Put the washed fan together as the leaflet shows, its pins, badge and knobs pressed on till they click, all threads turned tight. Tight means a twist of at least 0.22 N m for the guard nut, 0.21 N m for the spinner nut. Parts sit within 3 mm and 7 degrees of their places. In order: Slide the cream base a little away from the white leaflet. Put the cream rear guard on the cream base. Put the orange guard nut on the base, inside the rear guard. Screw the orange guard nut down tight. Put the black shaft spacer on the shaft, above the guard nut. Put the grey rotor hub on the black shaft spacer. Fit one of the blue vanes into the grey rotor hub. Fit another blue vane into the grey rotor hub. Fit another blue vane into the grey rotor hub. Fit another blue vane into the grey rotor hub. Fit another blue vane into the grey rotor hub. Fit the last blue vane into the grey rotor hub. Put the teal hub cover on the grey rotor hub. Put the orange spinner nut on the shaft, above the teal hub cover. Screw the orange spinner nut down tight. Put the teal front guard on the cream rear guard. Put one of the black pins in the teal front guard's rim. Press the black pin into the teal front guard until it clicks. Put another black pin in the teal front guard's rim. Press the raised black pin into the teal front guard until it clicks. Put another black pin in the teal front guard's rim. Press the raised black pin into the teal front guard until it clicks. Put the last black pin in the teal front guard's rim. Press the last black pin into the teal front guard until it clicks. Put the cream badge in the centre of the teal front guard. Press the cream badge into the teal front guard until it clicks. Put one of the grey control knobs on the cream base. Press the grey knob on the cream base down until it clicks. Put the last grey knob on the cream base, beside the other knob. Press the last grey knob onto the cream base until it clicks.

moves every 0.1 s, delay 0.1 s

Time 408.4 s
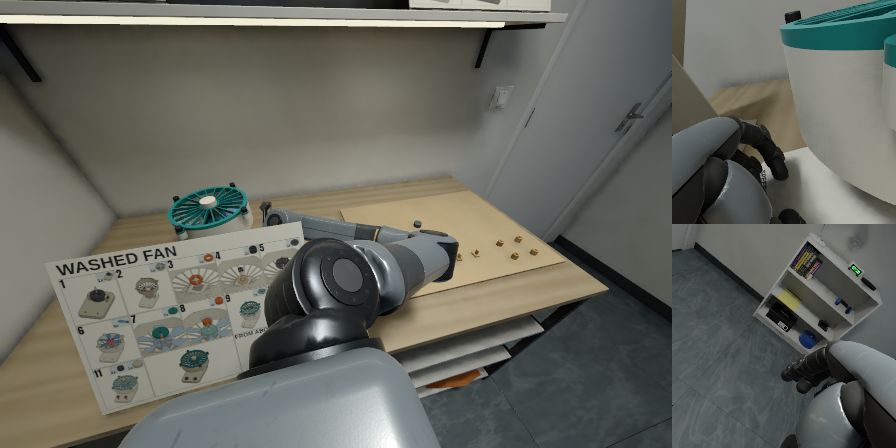C540 R609570188499600500597501525096t517487622i529606623m506607625r482607621e531531109 L426625358463589526578515561015t519475607i526430609m506456574r487460566e546583327 E576540

L518485510
L523483516t496505502
R501500498 L523487522t503500498
L522493526t505498497
L523496529500501500500t505497497
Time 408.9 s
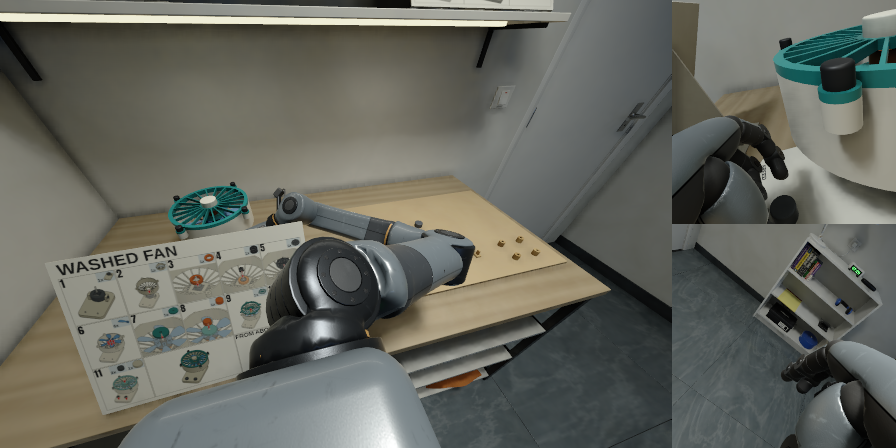C540 R609569188499600500597501525096t517487622i529606623m506607625r482607621e531531109 L437618367462589525578516560020t514480609i526430609m506456574r487460566e551580323 E576540

L528496533500504500500t503498499e506495494
L538494538501509499500e509492491
R501501500 L543493539501517499500e513492484
L544495536501525499500e516491478
L545496533502531499500e517486476
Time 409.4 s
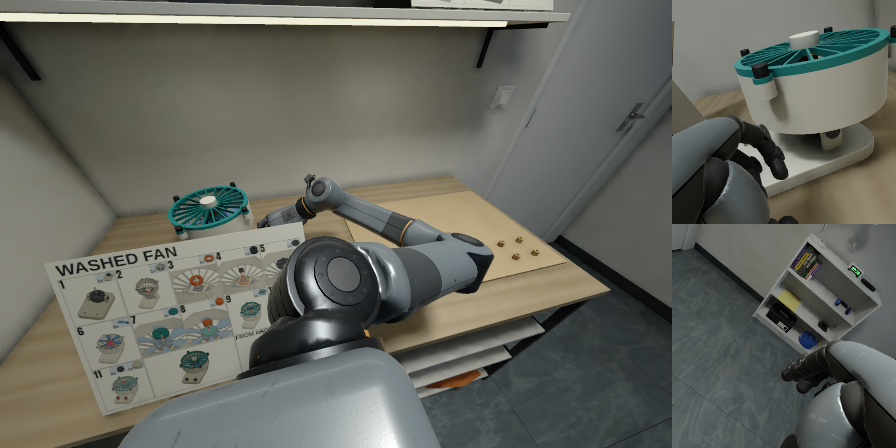C540 R609569188499600500597501525096t517487622i529606623m506607625r482607621e531531109 L457616387470589534590515540019t517478608i526430609m506456574r487460566e556577316 E576540

L544496529502534498500e517481477
L544496526502535498500e516474481
L545497524502535498500e513466488
L546498523501535497500
L546498521501535497500e506459500
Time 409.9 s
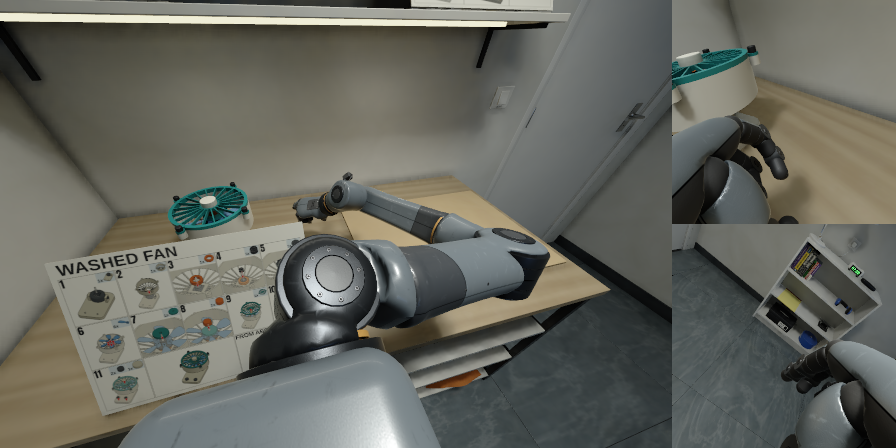C540 R609569188499600500597501525096t517487622i529606623m506607625r482607621e531531109 L483614402501589546597511478018t517478608i526430609m506456574r487460566e564561308 E576540

L546498519501534498500e503476499
L548497518501535498500e501496498
L550496517500536497500
L552495516500536497500
L551496515500536497500
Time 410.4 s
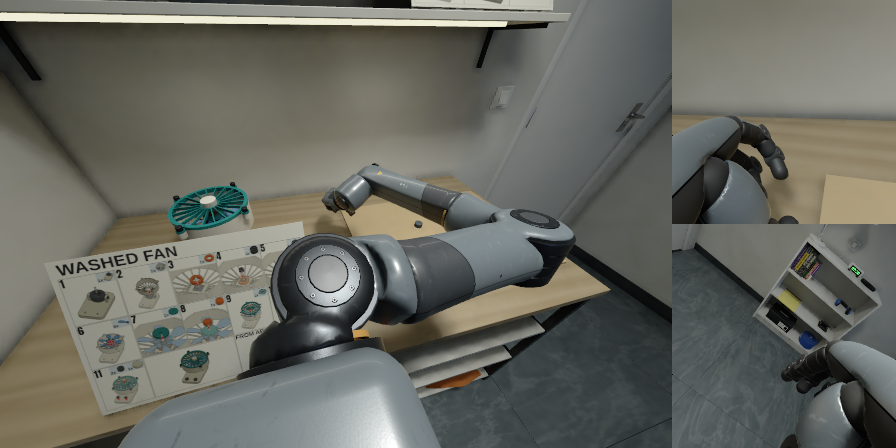C540 R609569188499600500597501525096t517487622i529606623m506607625r482607621e531531109 L510612411530588536565509424018t517478608i526430609m506456574r487460566e564558307 E576540

L552497513499536497500
L552497511499536497500
L553497510499536497500
L556497508498534498500e492500518
L558498506498530498500e494497514
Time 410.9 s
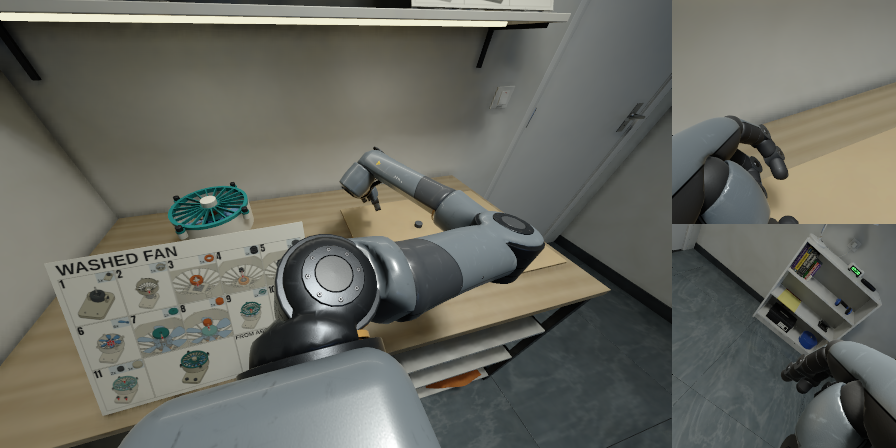C540 R609569188499600500597501525096t517487622i529606623m506607625r482607621e531531108 L540611416548588507506505400018t517478608i526430609m506456574r487460566e561562314 E576540

L563500503498523498500e499498503
L565503499499514499500e503501493
L561511493500508499500e507503483
L550522489
L533529488
